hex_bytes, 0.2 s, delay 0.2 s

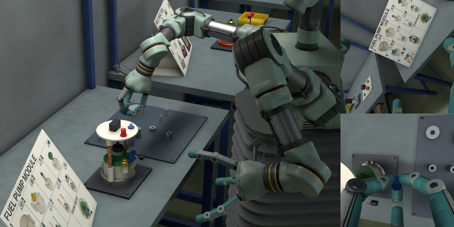R -133 876 1732, -40 92 -5, 70 34 63, 10, tips 0 -13 146, 11 6 146, -11 7 146. L 96 730 1076, -86 37 36, 50 41 77, 142, tips 0 82 147, 71 -41 147, -71 -41 147. Base. Camera 1062, 1 46 89, 100 -2 0

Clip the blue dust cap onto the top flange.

6896CC7186AA70A7C3FFF8008008008008008008008008007F97FB801800800800000800800800800800800800800800800800800
